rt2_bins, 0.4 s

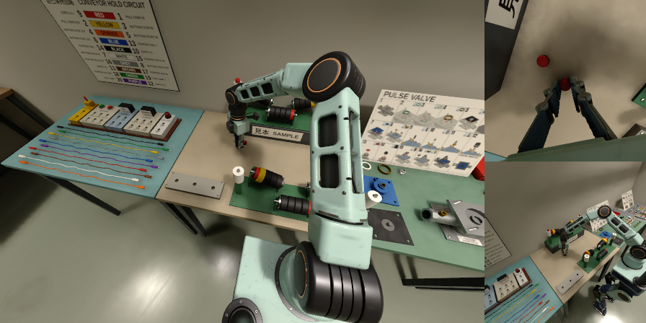R 533 285 38, 0 -1 -100, -74 -67 0, 20. Base. Camera -7 151 657, 58 13 -80, 21 -98 0

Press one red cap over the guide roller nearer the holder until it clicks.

0 100 114 192 128 128 128 255 128 128 128
